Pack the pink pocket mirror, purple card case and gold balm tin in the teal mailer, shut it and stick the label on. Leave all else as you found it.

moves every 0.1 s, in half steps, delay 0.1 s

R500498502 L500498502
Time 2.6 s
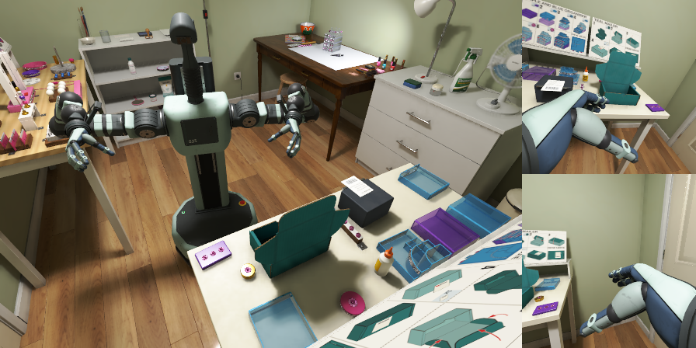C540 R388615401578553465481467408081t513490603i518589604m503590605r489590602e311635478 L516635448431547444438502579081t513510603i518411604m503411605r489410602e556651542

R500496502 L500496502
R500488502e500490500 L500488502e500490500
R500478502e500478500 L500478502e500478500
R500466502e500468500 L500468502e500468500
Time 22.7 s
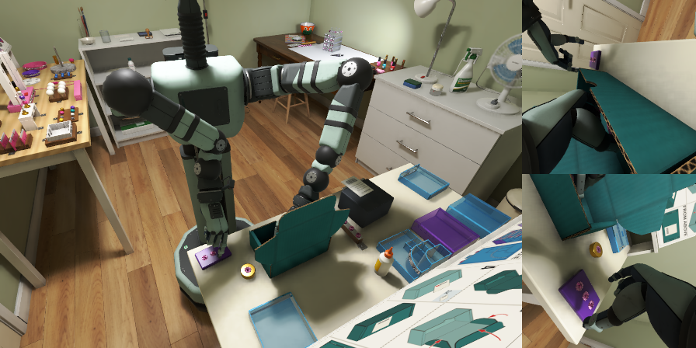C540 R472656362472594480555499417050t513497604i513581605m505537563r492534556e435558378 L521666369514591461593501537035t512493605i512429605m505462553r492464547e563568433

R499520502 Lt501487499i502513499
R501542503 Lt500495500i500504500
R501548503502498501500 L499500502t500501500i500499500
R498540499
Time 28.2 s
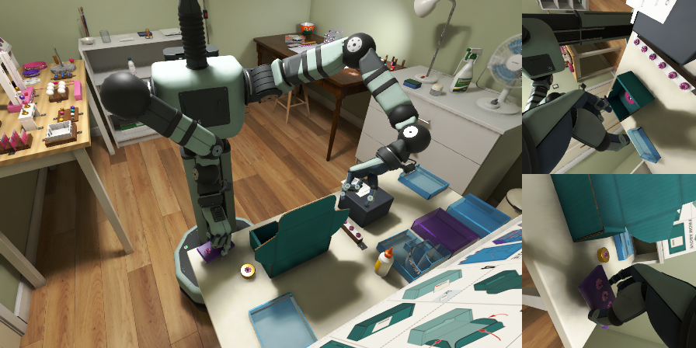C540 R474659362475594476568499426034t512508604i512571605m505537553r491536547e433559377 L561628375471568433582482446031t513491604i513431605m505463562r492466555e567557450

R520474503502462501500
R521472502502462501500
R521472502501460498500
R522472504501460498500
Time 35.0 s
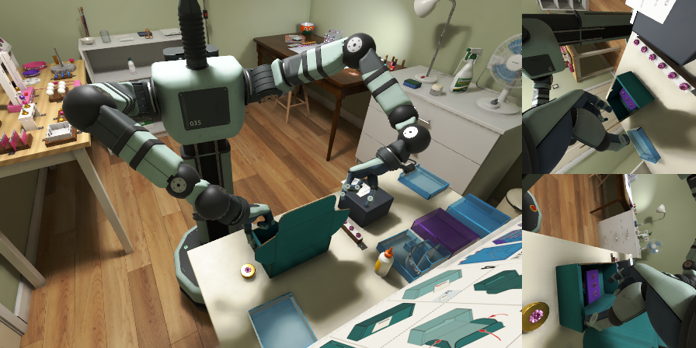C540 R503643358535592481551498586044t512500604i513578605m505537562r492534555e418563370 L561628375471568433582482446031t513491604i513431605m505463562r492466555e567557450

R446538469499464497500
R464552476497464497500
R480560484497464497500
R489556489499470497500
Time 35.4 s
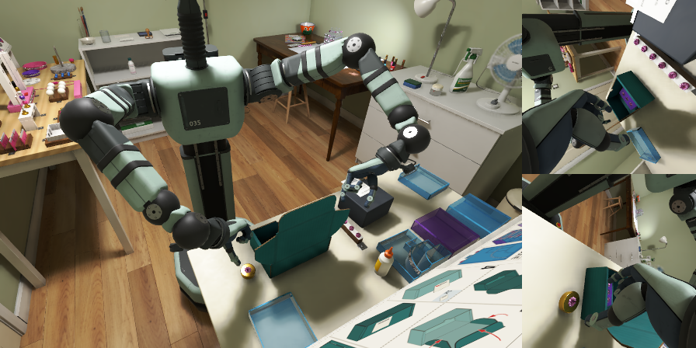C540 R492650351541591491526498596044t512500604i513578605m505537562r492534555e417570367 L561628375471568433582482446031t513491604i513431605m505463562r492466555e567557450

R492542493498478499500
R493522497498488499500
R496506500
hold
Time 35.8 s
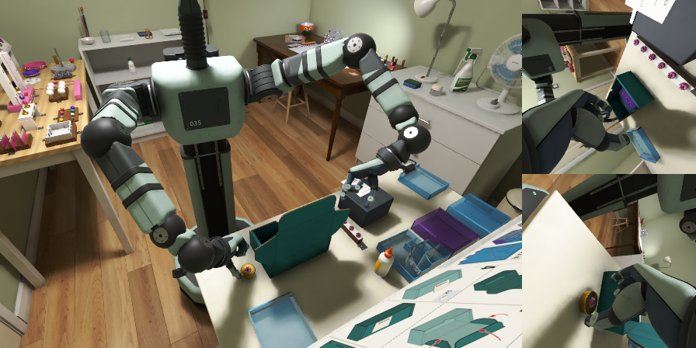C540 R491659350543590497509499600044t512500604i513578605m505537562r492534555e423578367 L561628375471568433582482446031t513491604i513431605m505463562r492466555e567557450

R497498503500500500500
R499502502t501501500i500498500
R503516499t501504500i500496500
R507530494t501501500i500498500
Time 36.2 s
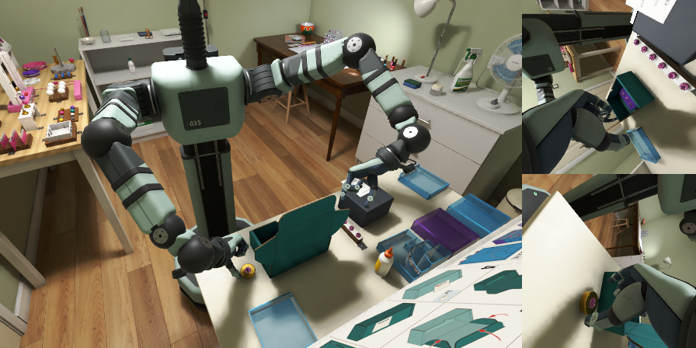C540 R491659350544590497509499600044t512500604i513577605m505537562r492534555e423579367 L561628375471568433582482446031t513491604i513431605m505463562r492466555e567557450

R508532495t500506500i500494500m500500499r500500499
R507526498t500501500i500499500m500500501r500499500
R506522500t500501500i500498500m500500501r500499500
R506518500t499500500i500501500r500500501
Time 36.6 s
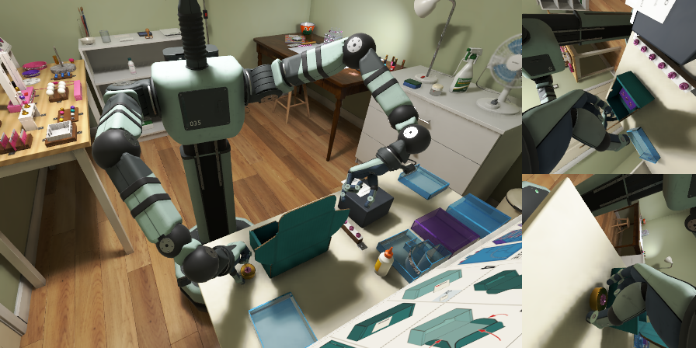C540 R493666348543590497509499600037t513505605i513572605m505537562r492534555e426585367 L561628375471568433582482446031t513491604i513431605m505463562r492466555e567557450

R506512502t500501500
hold
Ri500501500m500500499
hold
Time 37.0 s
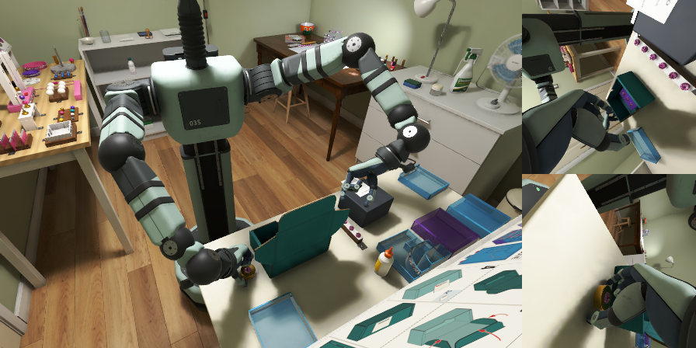C540 R494667348544590497509499600038t511504604i513573605m505537563r492534556e427588367 L561628375471568433582482446031t513491604i513431605m505463562r492466555e567557450

R499506504t502502500i500498500
R497502503t501505500i500494500
R496500500t501509500i500491500 L497498501
R496498500t501512500i500488500
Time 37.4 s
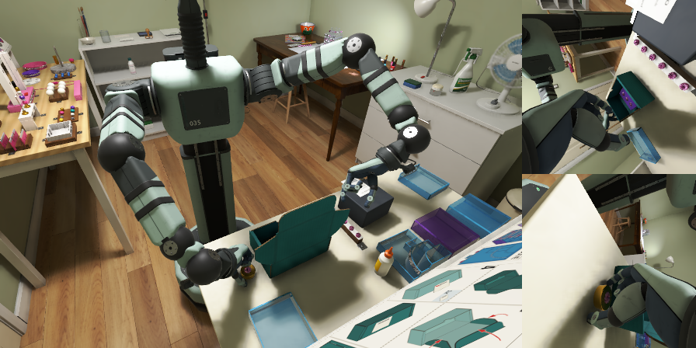C540 R494667348544590497509499600036t511505604i512571605m505537562r492534556e427588367 L561628375471568433582482446031t513491604i513431605m505463562r492466555e567557450

Rt501512500i500488500
Rt501511500i500495500
Rt501499500i500499500
R497500503t502503500i501494499r500500499
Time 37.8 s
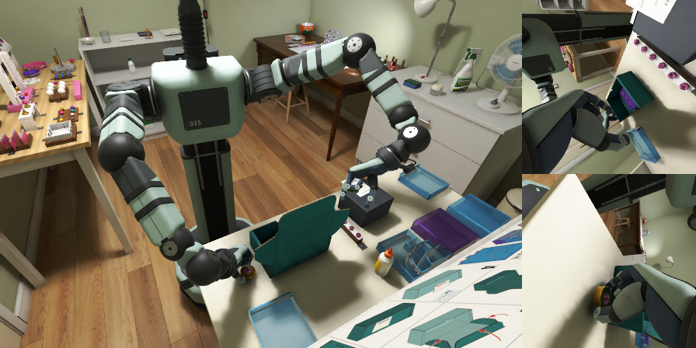C540 R494667348544590497509499600023t511514605i512562606m505537562r492534556e427588367 L561628375471568433582482446031t513491604i513431605m505463562r492466555e567557450

R497496503t502507499i502488498m500500497r500500497
R499476504500502500500t502511498i502487497
R500452506500506500500t501510499i501491498
R504432512498518499500t500508499i500493499m500500497r500500498
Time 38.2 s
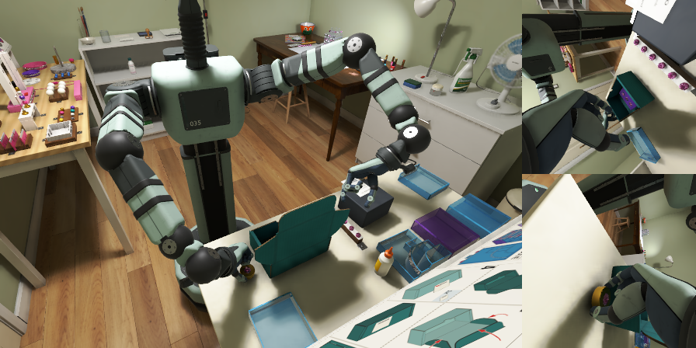C540 R494664348543590497510499599023t512513604i513560605m505537559r492534553e427586367 L561628375471568433582482446031t513491604i513431605m505463562r492466555e567557450

R507428520500530500500t500507499i500494499r500500498
R513428527500538500500m500500497r500500498e456434503
R519434529500540500500r500500498e462444505
R536444535500540500500i501493499r500501498
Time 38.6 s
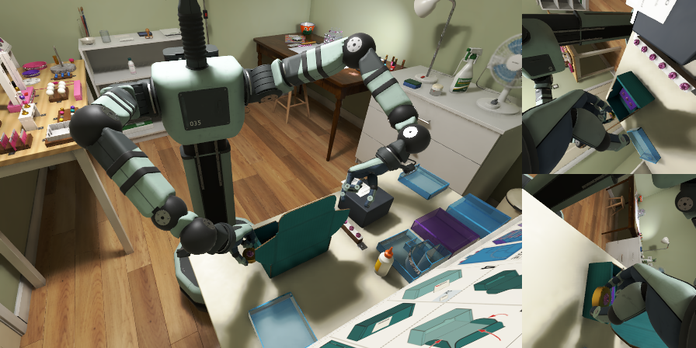C540 R497650352541590487532499595023t512513604i512560605m505537556r492534551e420572367 L561628375471568433582482446031t513491604i513431605m505463562r492466555e567557450

R552460543500540500500
R565482548500540500500
R572498547498538499500
R573512543498538499500
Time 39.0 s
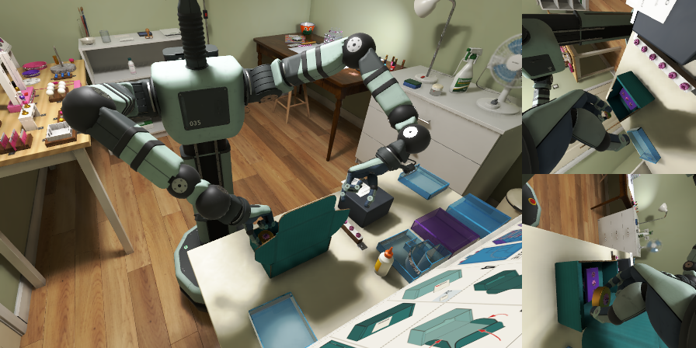C540 R508644360536590476558499582023t512513604i513560605m505537556r492535550e419563370 L561628375471568433582482446031t513491604i513431605m505463562r492466555e567557450

R569518537498538499500t500509499i501491498m500501499r500501499
R559520531501534498500t500510499i501490498m500501498
R544516525501526498500t500511499i501489498r500501498
R522508515t500510499i501490498m500500498
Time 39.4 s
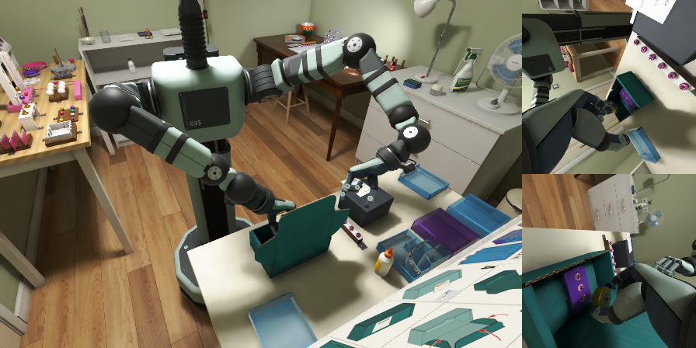C540 R522647367529590468576499565023t512513604i513560605m505538554r492536549e429565372 L561628375471568433582482446031t513491604i513431605m505463562r492466555e567557450

R507500505498504499500t500506499i501494499m500500499
Rm500500501
Rr500500501
R497502501e500512496
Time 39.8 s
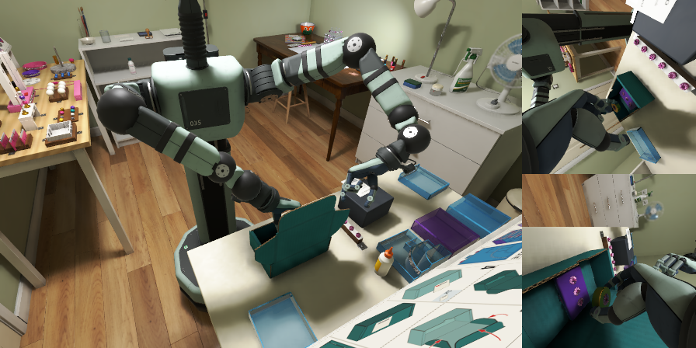C540 R524648368528590466579499562024t512513604i513560605m505538554r492536547e432566374 L561628375471568433582482446031t513491604i513431605m505463562r492466555e567557450

R499522504
R499544504500502500500
R499552504
R497548503
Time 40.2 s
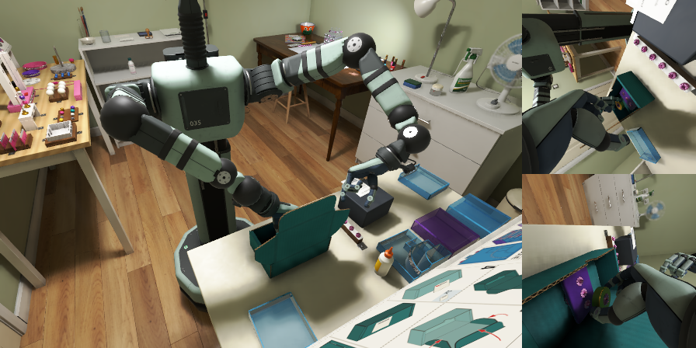C540 R524655368527590466579499561024t512513604i513560605m505538555r491536548e433571372 L561628375471568433582482446031t513491604i513431605m505463562r492466555e567557450

R497536503
R497526501
R497514501
hold
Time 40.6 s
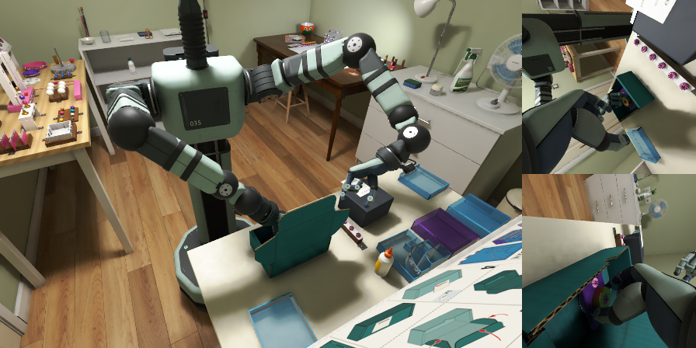C540 R525661368528590466579499561024t512512604i513560605m505538555r491536548e435575372 L561628375471568433582482446031t513491604i513431605m505463562r492466555e567557450

Rt501509500i501493499
Rt501510499i501492498
Rt501512499i501490498m500500499r500500499
Rt501509499i501492499
Rt500503500i500497500r500500499
R496502500t500499500i501500500m500500501r500500501
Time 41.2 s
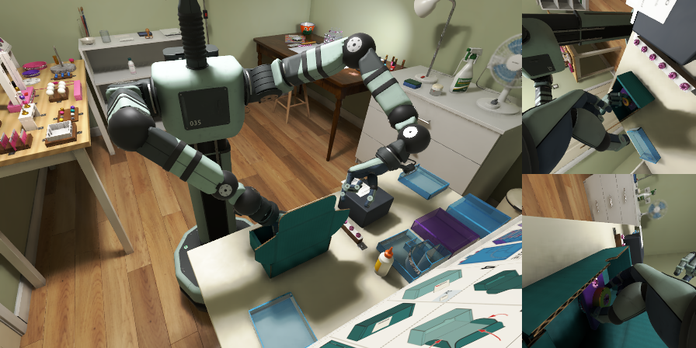C540 R525661369528590466579499561024t512513604i512560605m505538554r491536548e435575372 L561628375471568433582482446031t513491604i513431605m505463562r492466555e567557450

Rt500499500i500501500m500500501r500500501
Rt500499500
Rt500499500i500502500
Rt500497500i500504500
Rt501494500i501511500m500499502r500499502
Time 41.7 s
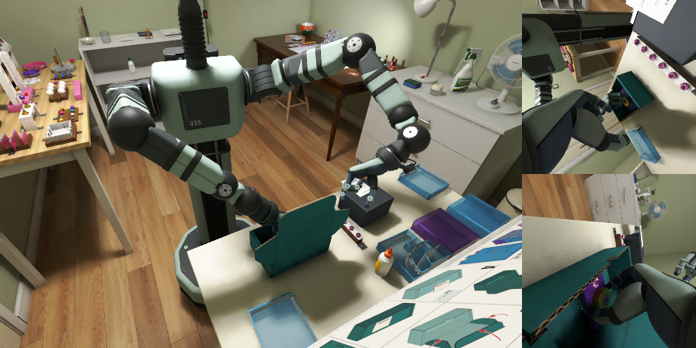C540 R524661368528590466579499561026t511510605i512560605m505538555r491536548e435575372 L561628375471568433582482446031t513491604i513431605m505463562r492466555e567557450

Rt501496500i501512500m500499504r500499504
Rt501499500i501512500m500499506r500498505
Rt501502500i502509500m500500505r500499504
Rr500499503
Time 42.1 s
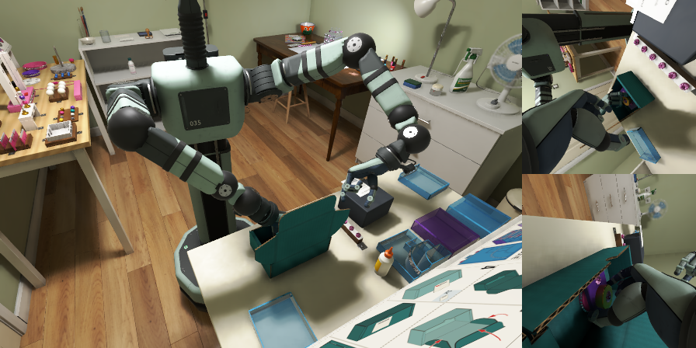C540 R524661368528590466579499561035t512506605i512571605m505536558r492535552e435575372 L561628375471568433582482446031t513491604i513431605m505463562r492466555e567557450

R497498501i501502500m500500502
Rt500501500i500498500
R497496501i500497501
R497494501i500496501
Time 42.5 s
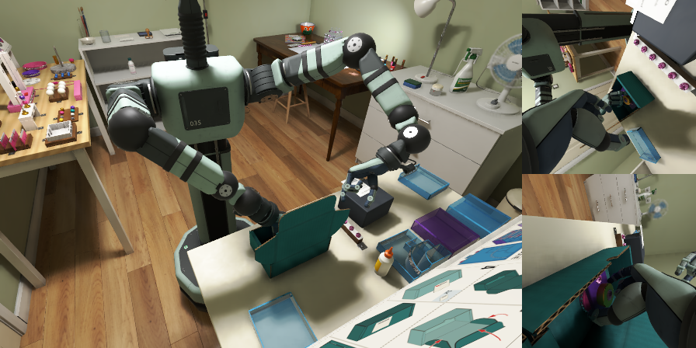C540 R524661368527590466579499561036t513508605i514576605m505536562r492534555e435575372 L561628375471568433582482446031t513491604i513431605m505463562r492466555e567557450

R497488501i499496500
R497468501i499496500
R492444499498496499500
R471432487495488496500i500499500
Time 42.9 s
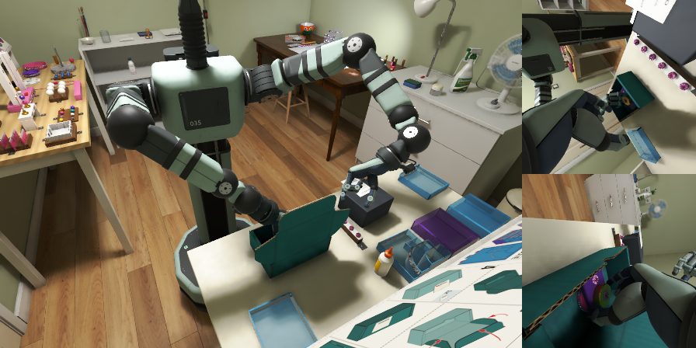C540 R524659368527590466579499561033t513508605i513571605m505536562r492534555e434573372 L561628375471568433582482446031t513491604i513431605m505463562r492466555e567557450

R448430474491478495500e440458490
R431438463490470492500
R426448459490466492500
R425452456488466491500
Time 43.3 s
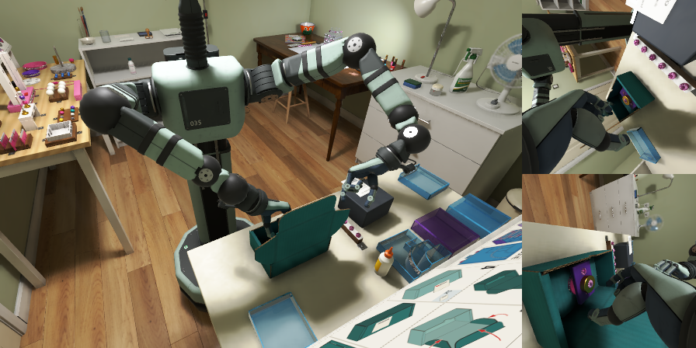C540 R516645363535587466570500572032t512508605i513570605m505536562r492534555e423564371 L561628375471568433582482446031t513491604i513431605m505463562r492466555e567557450

R428454460488466491500
R434458460488466491500
R442462461488466491500
R457472462488466491500
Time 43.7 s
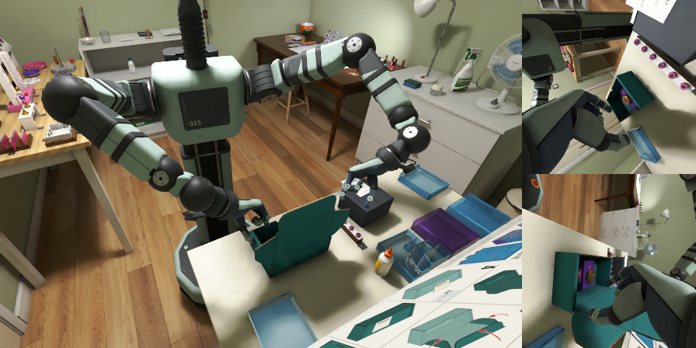C540 R500634353550581469547504588032t512508605i513570605m505536562r492534555e408558371 L561628375471568433582482446031t513491604i513431605m505463562r492466555e567557450

R469480463486466491500
R483488466486466491500
R494490470488466491500
R500490472488466491500
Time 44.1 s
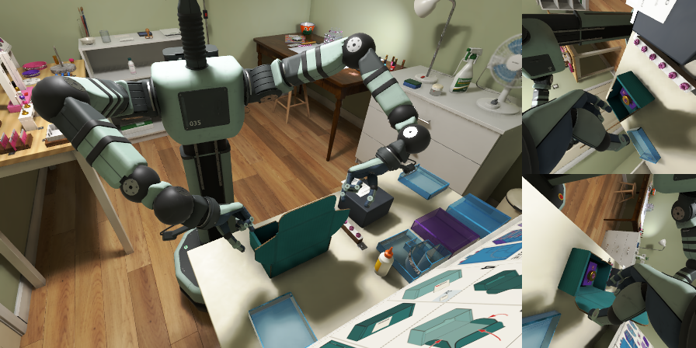C540 R495631346561575474528510596032t512508605i513570605m505536562r492534555e407559370 L561628375471568433582482446031t513491604i513431605m505463562r492466555e567557450

R503492471488468491500
R502494477490474494500
R502494484493480495500
R501496492495488496500
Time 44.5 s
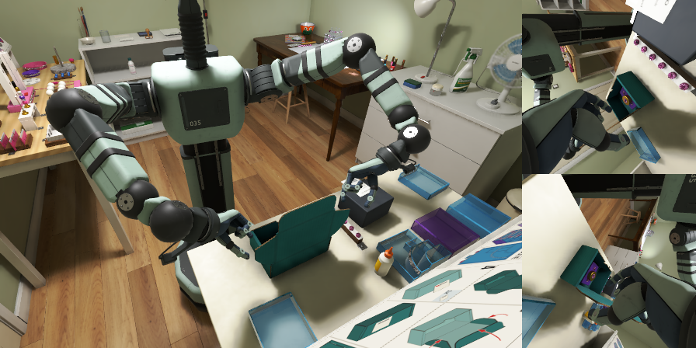C540 R497629341570570484507517598032t512508605i513570605m505536562r492534555e412564368 L561628375471568433582482446031t513491604i513431605m505463562r492466555e567557450

hold
hold
hold
hold
hold
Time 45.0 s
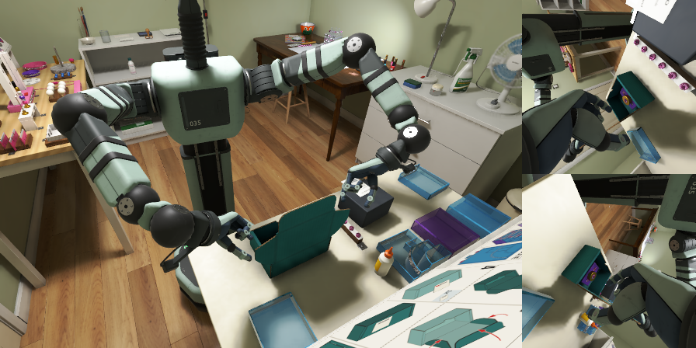C540 R497629339572568486502519598032t512508605i513570605m505536562r492534555e414566368 L561628375471568433582482446031t513491604i513431605m505463562r492466555e567557450

R497498503
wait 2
R497498501
hold
L496498500
R491498496500502500500 L492498493 B498501502
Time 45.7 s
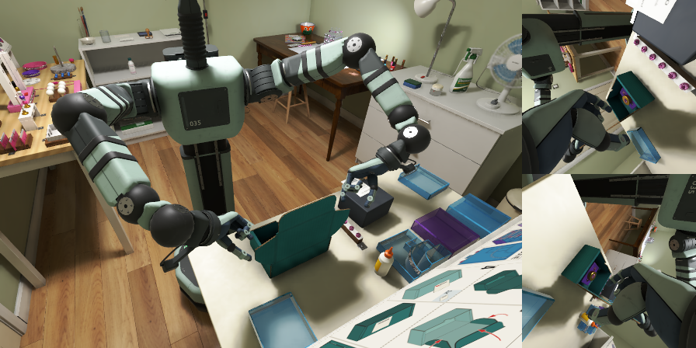C540 R497629339572568486502519598032t512508605i513570605m505536562r492534555e414566368 L561628375471568433582482446031t513491604i513431605m505463562r492466555e567557450

R483498489 L487498482500502500500 B496502506
R476498480500504500500 L481498471500504500500 B493504510
R469498475500506500500 L477496461500506500500 B490505514
R463498468500508500500 L470498451500506500500 B488506516
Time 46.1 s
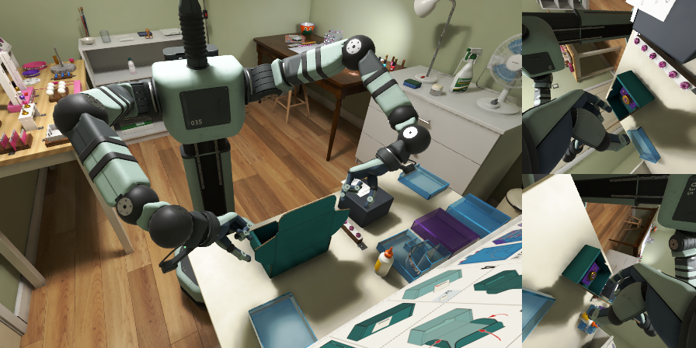C540 R497629339572568486502518598032t512508605i513570605m505536562r492534555e414567369 L561628374471568433582482446031t513491604i513431605m505463562r492466555e567559451

R460498466500508500500 L467498448500506500500 B487506518
R461498464500506500500 L468498447498508499500 B487506518
R462500463500506500500 L471498448498508499500 B488506518
R466500469500506500500 L473498454500506500500 B489505515
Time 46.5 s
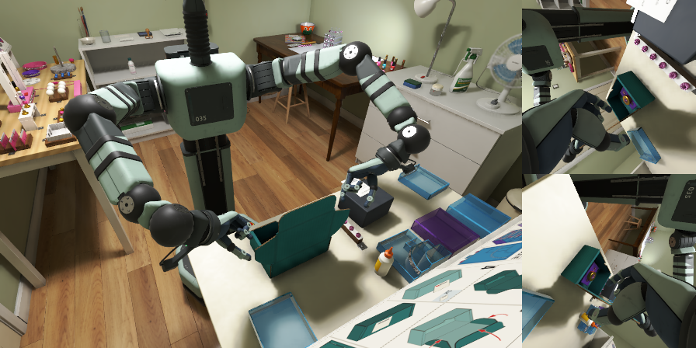C540 R497628339572568486502518598032t512508605i513570605m505536562r492534555e416568372 L561628375471568433582482446031t513491604i513431605m505463562r492466555e567563453

R472500476500506500500 L476498462500504500500 B491504512
R480498486 L483498476 B494503509
R488498492 L490498488
R495500497
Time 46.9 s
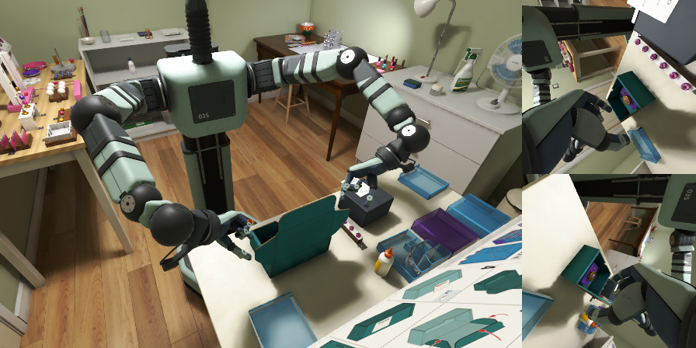C540 R497628340571568486502518598032t512508605i513570605m505536562r492534555e417570374 L561628375471568433582482446031t513491604i513431605m505463562r492466555e566567454

hold
hold
hold
L497496505
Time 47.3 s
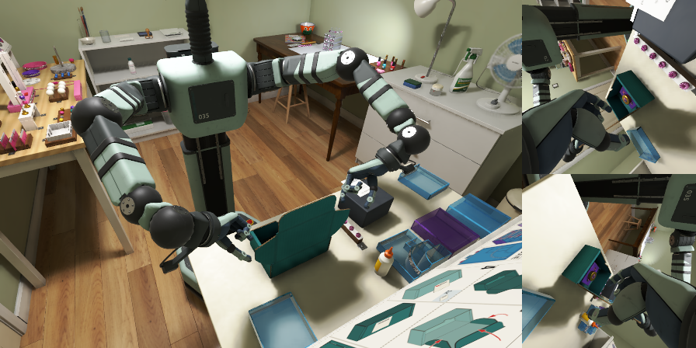C540 R497629339571569486502518598032t512508605i513570605m505536562r492534555e418570374 L561628375471568433582482446031t513491604i513431605m505463562r492466555e566567454

hold
hold
hold
R507514508t500502500i500498500 L486512497t500498500i500502500
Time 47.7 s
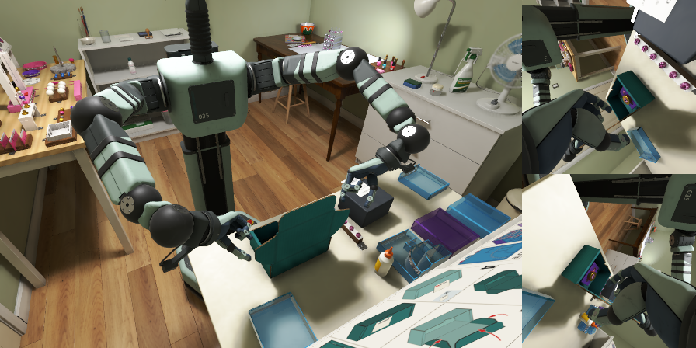C540 R497629339571569486502518598032t512508605i513570605m505536562r492534555e418570374 L561628375471568433582482446031t513491604i513431605m505463562r492466555e566567454

R517526515t500505500i500495500 L474524494t500495500i500505500
R522534518500498500500 L471530492
R520528514t500504500i500495500 L475524492t500495500i500505500e492518476
R511516510t500504500i500495500 L484514496t500496500i500505500
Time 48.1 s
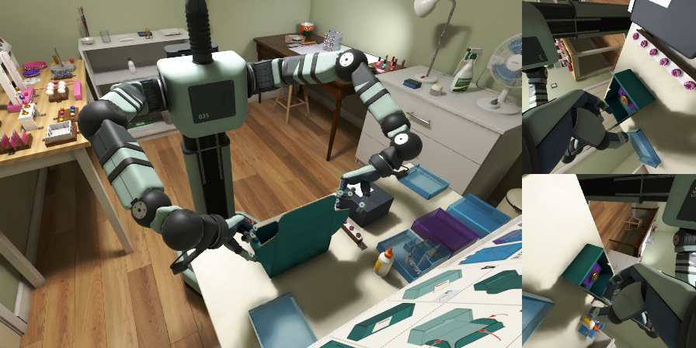C540 R501634341572569487501518598026t513512605i513565605m505536562r492534555e420572374 L557633373471568433582482446025t513487604i513435605m505463562r492466555e565568453

Rt500504500i500495500 Lt500496500i500505500
Rt500504500i500495500 Lt500496500i500504500
Rt500504500i500495500 Lt500496500i500504500
Rt500504500i500495500 L496498503t500496500i500504500
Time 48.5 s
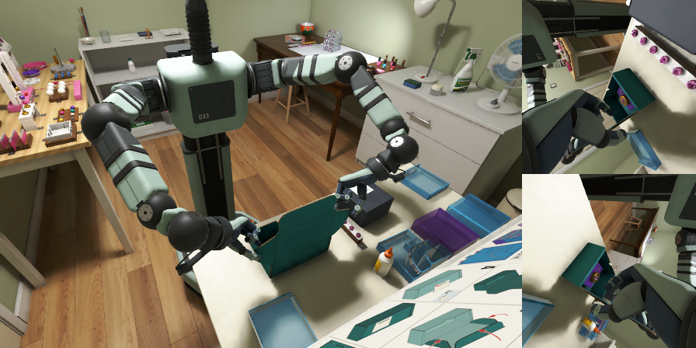C540 R502635342572568487501518598019t513517605i513560605m505536562r492534555e421573374 L556634373471568433582482446018t513482605i513441605m505463562r492466555e564569451

Rt500505500i500495500 Lt500496500i500505500
Rt500505500i500495500 Lt500496500i500505500
Rt500505500i500494500 Lt500495500i500505500
Rt500505500i500494500 Li500505500
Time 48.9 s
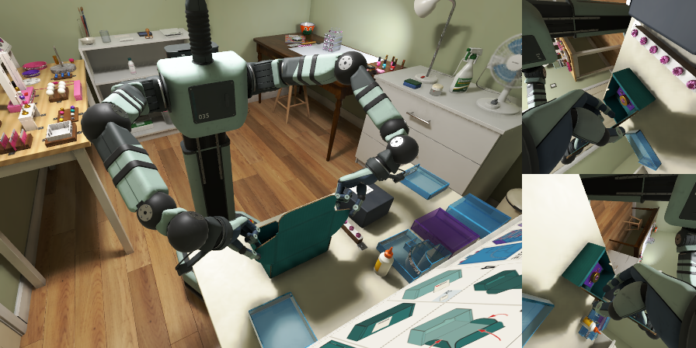C540 R502635342572569487501518598011t513522605i513554606m505536562r492534555e421573374 L556634373471568433582482446011t513478605i513446605m505463562r492466555e564569451

Rt500505500i501494500 Lt500496500i500505500
Rt500505500i501494500 Lt499495500i500505500
Rt500506500i501494500 Li500505500
Rt500501499i501495499 Lt500495500i501505500
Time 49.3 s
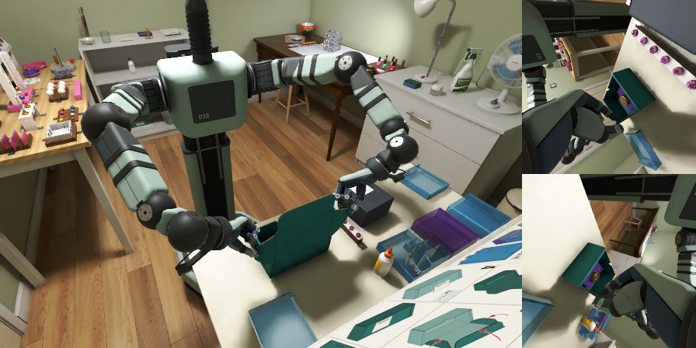C540 R502635342572568487501518598002t513527605i514547606m505536562r492534555e421573374 L556634373471568433582482446003t513473605i513452606m505463562r492466555e564569451

Rt500505498i501495498 Lt500495500i501506500
Rt500508497i501493496m500500498r500501498 Lt500494500
Rt501513496i501490495m500500497r500500497 Lt500496499
R497498505501502498500 L496498504502498501500t501492497i501507497m500500499r500500499
